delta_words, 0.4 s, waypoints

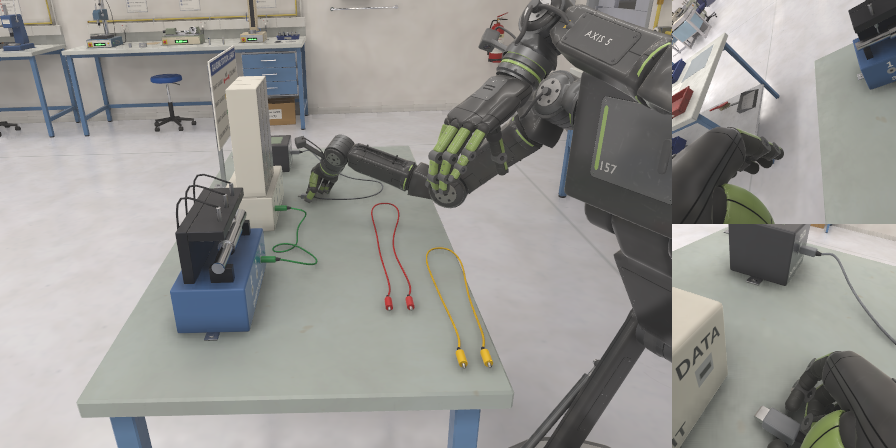R -101 569 1427, -44 90 -2, 1 2 100, 15, tips 18 26 107, 17 68 107, 6 44 68, -10 42 59, -22 40 53. L 181 258 725, 0 100 0, 91 0 41, 96, tips 15 12 123, 21 -106 124, 4 -106 125, -13 -107 122, -28 -104 102. Base. Camera 1446, -1 41 91, 100 3 0

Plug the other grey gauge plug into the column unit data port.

R right 3 near 1 cw 4 open 1t500501499i500501501m500500507r500499505l500500506 L right 0 B500500500
